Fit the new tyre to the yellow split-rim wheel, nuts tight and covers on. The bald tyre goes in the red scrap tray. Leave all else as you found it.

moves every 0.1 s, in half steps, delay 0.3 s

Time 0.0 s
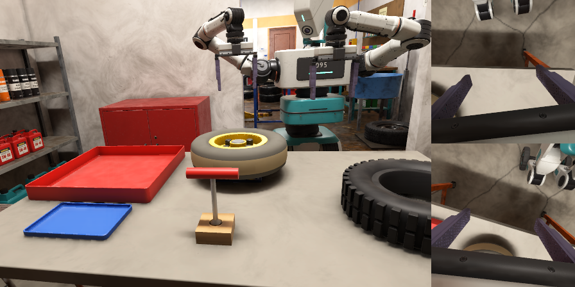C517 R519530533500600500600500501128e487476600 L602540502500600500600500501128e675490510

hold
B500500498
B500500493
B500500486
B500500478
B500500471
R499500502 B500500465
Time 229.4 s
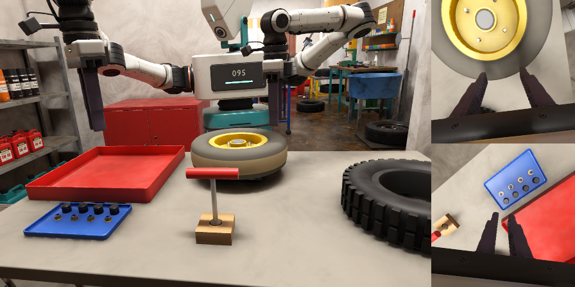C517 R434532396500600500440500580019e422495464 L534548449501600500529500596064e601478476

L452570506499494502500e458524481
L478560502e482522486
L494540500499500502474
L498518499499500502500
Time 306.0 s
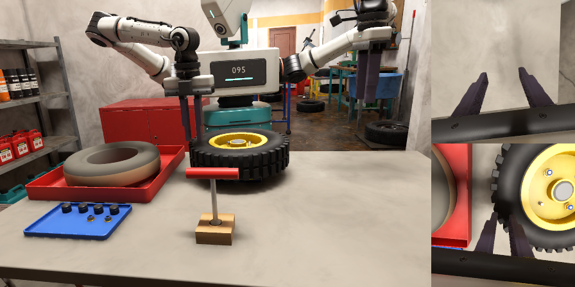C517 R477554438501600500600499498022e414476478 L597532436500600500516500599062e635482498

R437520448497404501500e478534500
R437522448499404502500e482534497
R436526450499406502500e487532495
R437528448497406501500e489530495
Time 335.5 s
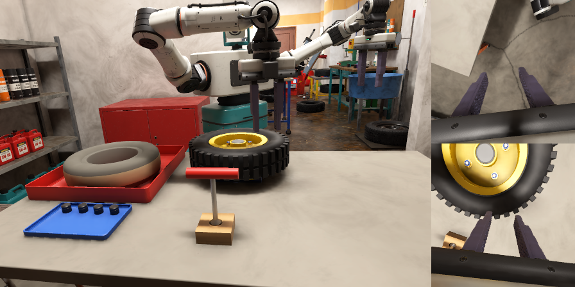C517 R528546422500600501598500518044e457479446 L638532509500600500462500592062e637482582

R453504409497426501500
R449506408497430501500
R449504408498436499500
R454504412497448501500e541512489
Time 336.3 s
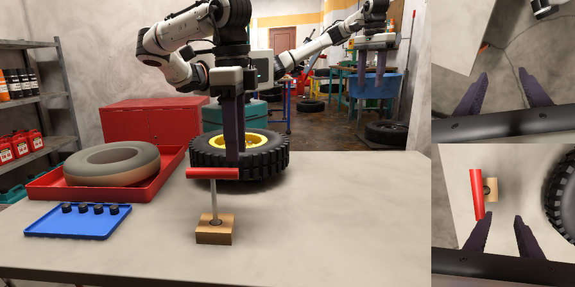C517 R505548380500600501526499597044e465491441 L638532509500600500462500592062e637482582

R500498494497498501500
hold
R500500500
hold
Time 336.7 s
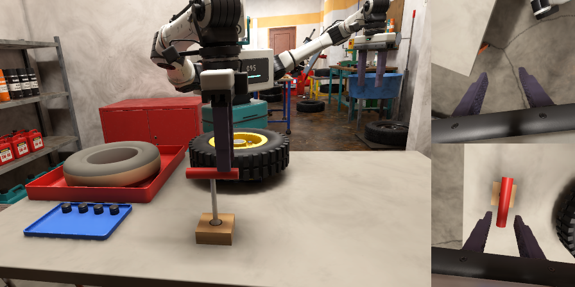C517 R502548373500600501517499599044e470492440 L638532509500600500462500592062e637481582

hold
R491508501
R482520501
R472538504
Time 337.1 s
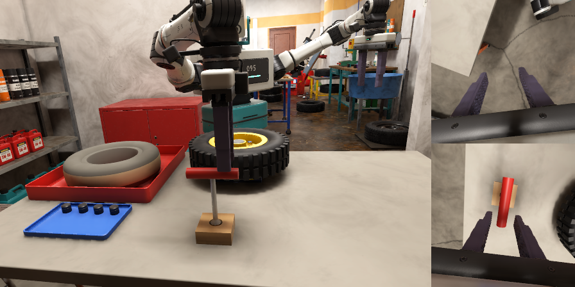C517 R502548373500600500516500599044e470492440 L638532509500600500462500592062e637482582

R467550506
R477546504
R491532501
R500516500
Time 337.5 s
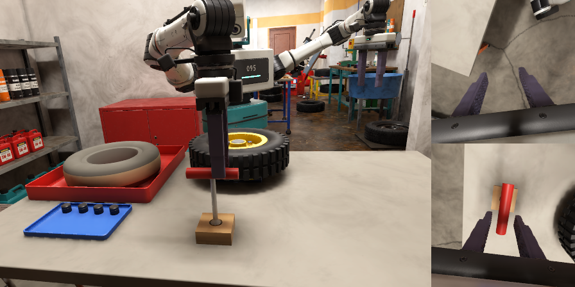C517 R497554374500600500516500599044e461495440 L638532509500600500462500592062e637482582

hold
R500500500
R500500500500500500460
R500500500500500500460
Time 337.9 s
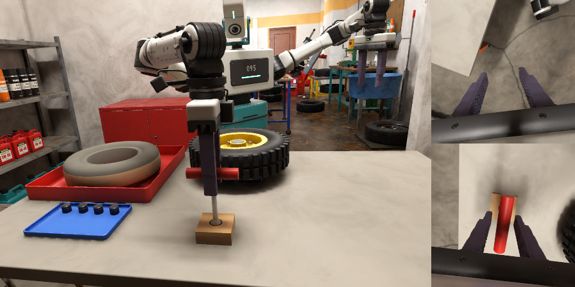C517 R495560374500600500516500599044e459497440 L638532509500600500462500592062e637482582

R500500500500500500460
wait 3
R500500500500500500469
hold
hold
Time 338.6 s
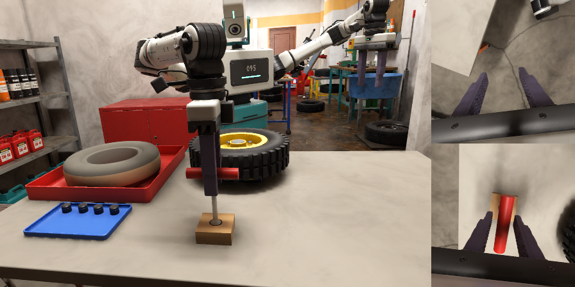C517 R495560374500600500516500599022e459497440 L638532509500600500462500592062e637482582

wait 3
R500486500
R499468502500496500500
R504440510500480500500
R511422526500462500500e495462513
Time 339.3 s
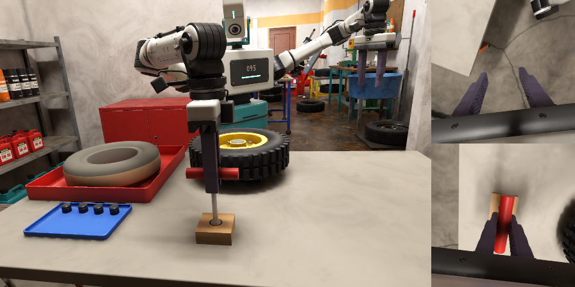C517 R495559374500600500516500599021e459496440 L638532509500600500462500592062e637482582

R521428554500440500500e471460518
R527446576500422500500e453472520
R529456583503412499500e456484519
R531460584503406499500e469488513
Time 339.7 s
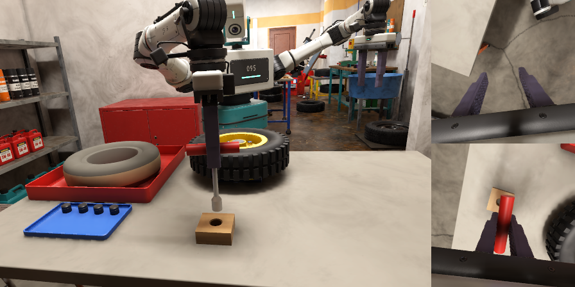C517 R497547378500600499495500600021e458491441 L638532509500600500462500592062e637482582

R531462582502404501500e476490512
R530464579502402501500e484492508
R528470580502402501500e486494507
R530476581502402501500e488494508
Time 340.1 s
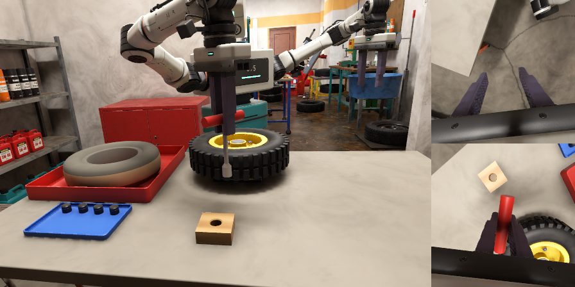C517 R504536398500600499426501567021e448486446 L638532509500600500462500592062e637482582

R532484585503404499500e494496504
R535490590503406499500e497498501
R535494594502410501500e502496501
R534502596502420501500e507498499
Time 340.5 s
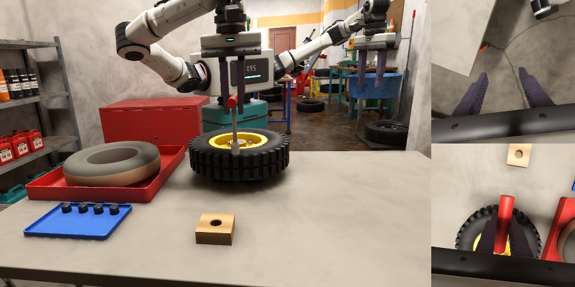C517 R510531417500600499400500497021e445485447 L638532509500600500462500592062e637482582

R534518587503438499500e508502497
R529532572503456499500e508502497
R517536544503478499500
R507532516502494501500
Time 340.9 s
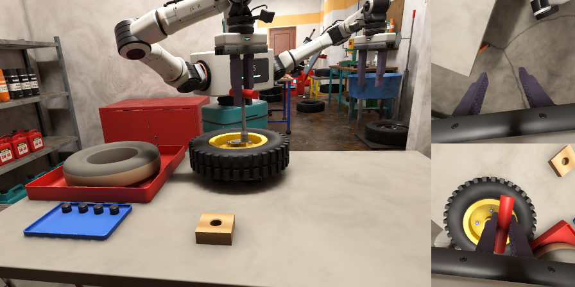C517 R517531435500600499417499445021e446484447 L638532509500600500462500592062e637482582

R502526501
R500520500
R499512502
hold
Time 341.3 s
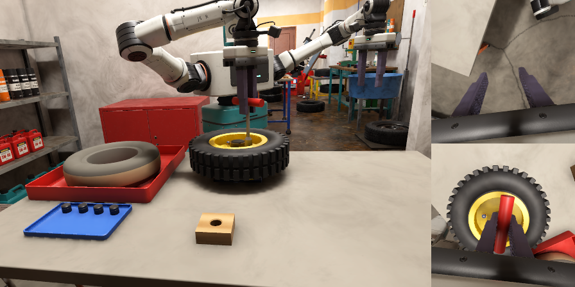C517 R520538443499600500426499433021e447486446 L638532509500600500462500592062e637482582

hold
hold
R500498500501548498500
R500498500501596498500e495488507
R500498500500610500500
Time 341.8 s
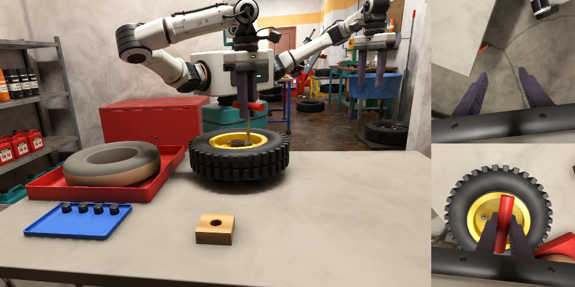C517 R520540443499600500426499433021e446487446 L638532509500600500462500592062e637482582

R502498501500610500500
R500498500500610500500e499484508
R500498500500610500500
R502498501500612500500e499484508
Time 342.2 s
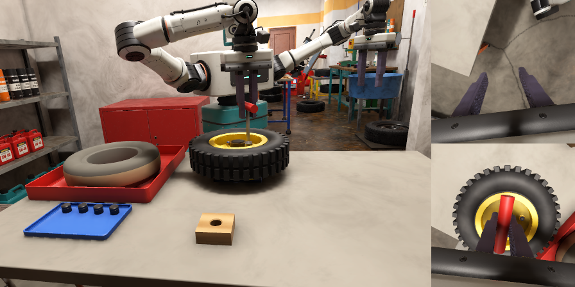C517 R520540443500600500401500484021e446485447 L638532509500600500462500592062e637482582

R502498501500612500500
R502498501500610500500e498482510
R500498500500610500500
R500498500500612500500e498482510
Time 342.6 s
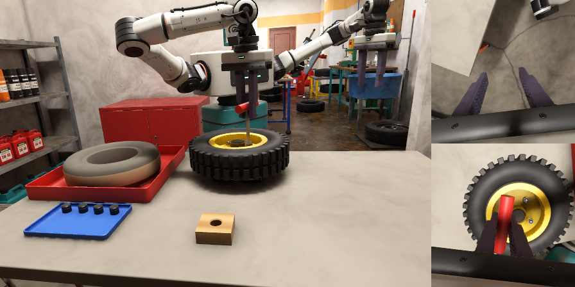C517 R520540443500600500424500564021e445482448 L638532509500600500462500592062e637482582

R500498500500612500500
R500498500500612500500e500482511
R501498498500610500500
R501498498500610500500
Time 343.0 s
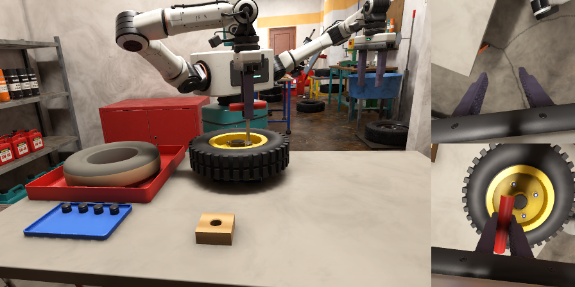C517 R520540443500600500510500600021e445477451 L638532509500600500462500592062e637482582

R500498500500612500500
R500498500498612499500e498496504
R500500500498610499500e499506497
R500500500500610500500
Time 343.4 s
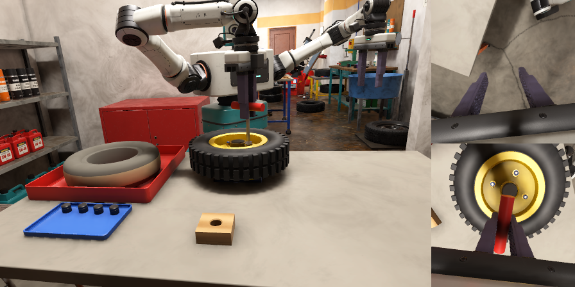C517 R520541442500600501581500558021e445474453 L638532509500600500462500592062e637482582

R498500499500612500500e498502499
R498500499500612500500
R498498499500610500500e499504497
R500498500500610500500
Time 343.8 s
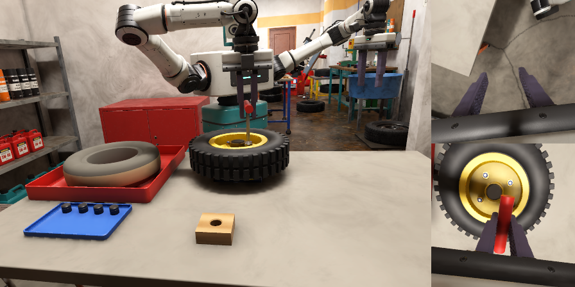C517 R520541442500600500597500476021e445475452 L638532509500600500462500592062e637482582

R500498500500604500500
R500492500497558501500
R500486500497504501500
R500488500500448500500
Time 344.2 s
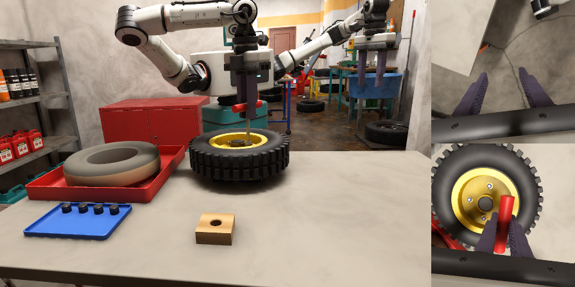C517 R520541442500600501547500412021e445474453 L638532509500600500462500592062e637482582

R500496500500406500500
R500500500500388500500e500516489
R500500500500386500500
R500498500500388500500
